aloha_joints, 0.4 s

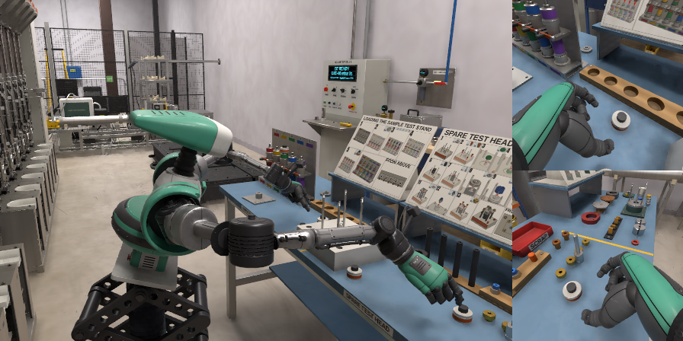R joints 127 62 -115 83 -125 57 -63, 722 -452 883, 55 19 -82, 33 -94 0, 41, tips 15 8 124, 15 85 125, 6 43 74, -10 41 65, -21 39 59. L joints 124 58 -105 124 47 -91 148, 589 224 882, 54 -21 -81, -35 -94 0, 41, tips 15 -8 124, 15 -85 126, 6 -43 74, -10 -40 66, -21 -39 59. Torso joints 119. Base. Camera 130 -1215 1407, 16 95 -25, 99 -17 0
[2.157, 1.014, -1.833, 2.169, 0.826, -1.590, 2.591, 0.43, 0.015, -0.008, 0.124, 0.015, -0.085, 0.126, 0.006, -0.043, 0.074, -0.010, -0.040, 0.066, -0.021, -0.039, 0.059, 2.223, 1.086, -2.007, 1.444, -2.178, 1.001, -1.102, 0.43, 0.015, 0.008, 0.124, 0.015, 0.085, 0.125, 0.006, 0.043, 0.074, -0.010, 0.041, 0.065, -0.021, 0.039, 0.059, 0.119, 0.000, 0.000, 0.000]

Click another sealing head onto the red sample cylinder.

[2.084, 0.922, -1.866, 2.006, 0.766, -1.492, 2.598, 0.43, 0.016, -0.009, 0.124, 0.015, -0.086, 0.126, 0.006, -0.043, 0.074, -0.010, -0.040, 0.066, -0.021, -0.039, 0.059, 2.128, 0.915, -2.046, 1.203, -2.125, 0.876, -1.095, 0.43, 0.014, 0.007, 0.124, 0.015, 0.085, 0.125, 0.006, 0.043, 0.074, -0.010, 0.041, 0.065, -0.021, 0.039, 0.059, 0.119, 0.000, 0.000, 0.000]
